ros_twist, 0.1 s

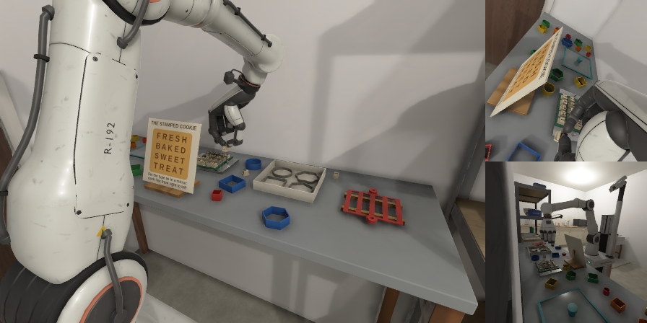R 585 123 929, -7 -6 -100, 24 97 -8, 0, tips 24 50 155, 26 79 157, 9 62 91, -14 58 81, -31 59 73. Base. Camera -25 -268 1189, 81 44 -39, 47 -88 -2

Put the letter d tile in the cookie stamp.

twist: {linear: {x: 0.151, y: 0.213, z: -0.005}, angular: {x: -0.08, y: 0.13, z: 0.27}}
gripper: {position: 0.000}
thumb: {thumb_x: 0.000, thumb_y: 0.000, thumb_z: 0.000}
index: {index_x: 0.000, index_y: 0.000, index_z: 0.000}
middle: {middle_x: 0.000, middle_y: 0.000, middle_z: 0.000}
ring: {ring_x: 0.000, ring_y: 0.000, ring_z: 0.000}
little: {little_x: 0.000, little_y: 0.000, little_z: 0.000}
cmd_vel: {linear: {x: 0.000, y: 0.000}, angular: {z: 0.00}}
